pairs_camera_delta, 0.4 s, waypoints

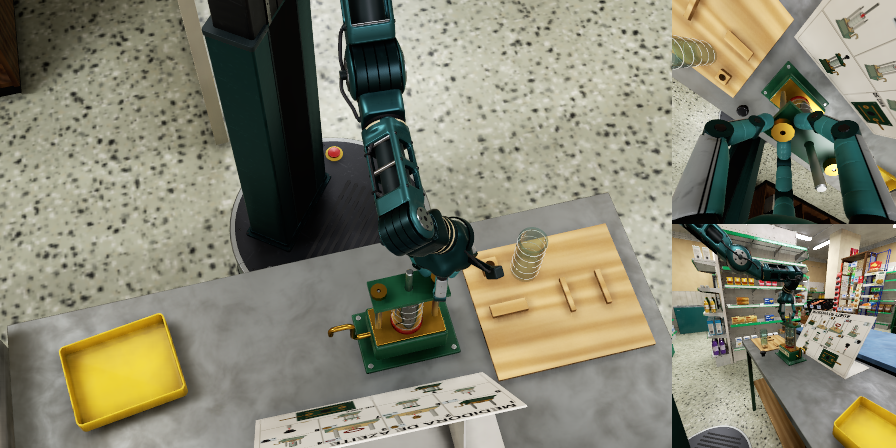R 172 89 1592, 3 48 88, -90 40 -19, 29, tips 0 -23 152, 20 11 152, -20 11 152. Base. Camera 1668, -4 -48 -88

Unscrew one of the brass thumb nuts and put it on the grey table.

position x=+1 y=-1 z=+0 rotation rx=+1.7 ry=+23.8 rz=+43.4 grip=+1 thumb thumb_x=+0 thumb_y=+0 thumb_z=+1 index index_x=-1 index_y=-1 index_z=+1 middle middle_x=+1 middle_y=-1 middle_z=+1 | base forward=+0 left=+0 turn_left=+0.0
